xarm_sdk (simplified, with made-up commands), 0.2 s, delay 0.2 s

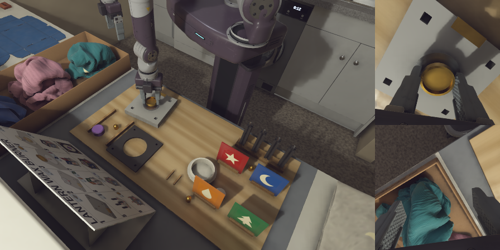R 313 -289 206, 0 0 -100, 0 100 0, 94. L 318 10 60, 0 1 -100, -80 61 1, 45. Base. Camera 595 617 720, -39 -50 -78, -83 56 6
right.set_servo_cartesian([312.6, -289.1, 205.8, -180.0, -0.1, 180.0])
right.set_gripper_position(850)
left.set_servo_cartesian([318.4, 10.2, 60.2, 179.7, 0.3, -127.3])
left.set_gripper_position(406)
base.move(0.0, 0.0, 0.0)

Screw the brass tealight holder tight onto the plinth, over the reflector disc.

right.set_servo_cartesian([312.9, -289.0, 205.7, -179.9, 0.0, 180.0])
left.set_servo_cartesian([318.7, 10.5, 60.6, 179.6, -0.3, -177.5])
left.set_gripper_position(366)
base.move(0.2, 0.0, 0.0)
